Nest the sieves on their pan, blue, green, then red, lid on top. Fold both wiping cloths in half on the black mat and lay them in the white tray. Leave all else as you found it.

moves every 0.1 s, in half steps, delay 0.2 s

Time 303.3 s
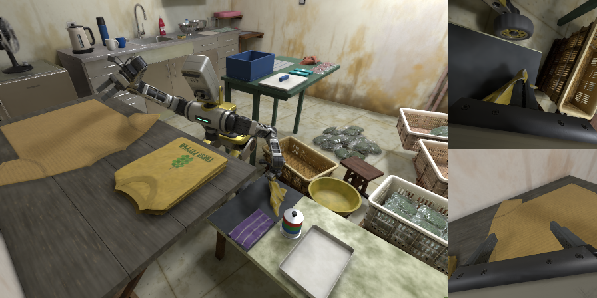C535 R360594495425546453446499584110e371610571 L567744522500591541569471566003e568691572

hold
L499500504
hold
L500500502
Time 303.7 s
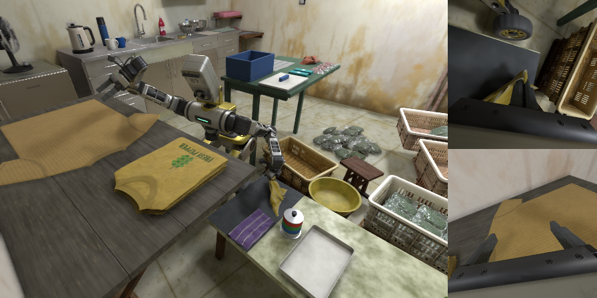C535 R360594495425546453446499584110e371610571 L567744523500591541569471566003e567690573

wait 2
L499500504
L501500506
L501500506
L501498506
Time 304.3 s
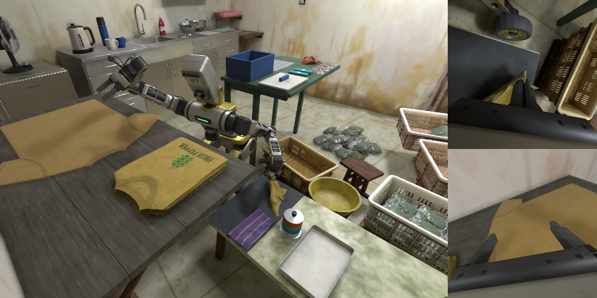C535 R360594495425546453446499584110e371610571 L567744524500591541569471566003e567690573

L499498508
L499500508
hold
hold
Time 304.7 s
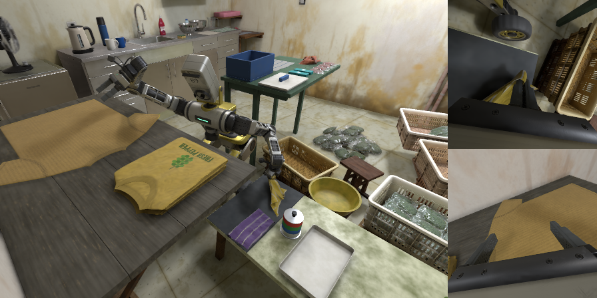C535 R360594495425546453446499584110e371610571 L567744525500591541569471566003e566689574

hold
L501498504
L501498508
hold
L499500508
